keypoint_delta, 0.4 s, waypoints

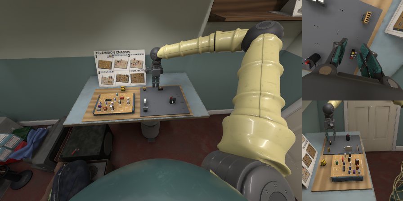R 34 528 702, -1 100 0, -7 0 100, 40. Camera 627, 0 72 70, 100 0 0

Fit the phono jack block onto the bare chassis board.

R544525521501500499500500499
